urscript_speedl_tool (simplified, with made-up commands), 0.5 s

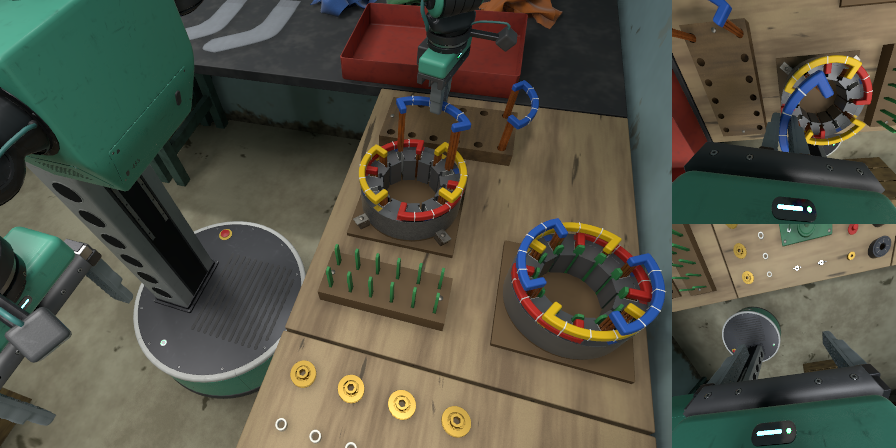R -277 368 138, 0 100 0, -32 0 -95, 110. L 144 526 644, -1 100 0, -55 0 -84, 13. Base. Camera 729, -8 81 58, 100 9 0

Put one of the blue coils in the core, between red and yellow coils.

right: speedl(in_tool([0.000, 0.000, 0.000, 0.00, 0.00, 0.00]), a=5)
right: rq_move(0)
left: speedl(in_tool([0.000, 0.001, 0.040, 0.00, 0.00, 0.00]), a=5)
left: rq_move(255)
set_base([0.000, 0.000, 0.000])
